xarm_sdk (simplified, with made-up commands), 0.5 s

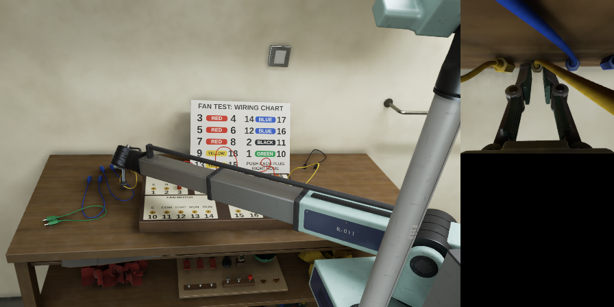R 876 752 21, 80 10 -59, -12 99 0, 14. Base. Camera -560 622 884, 85 -18 -49, -16 -98 9
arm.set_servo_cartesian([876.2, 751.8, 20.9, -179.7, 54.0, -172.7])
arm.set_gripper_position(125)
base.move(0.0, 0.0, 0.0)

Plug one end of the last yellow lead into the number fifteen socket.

arm.set_servo_cartesian([856.6, 736.8, 100.7, -180.1, 47.3, -177.1])
arm.set_gripper_position(2)
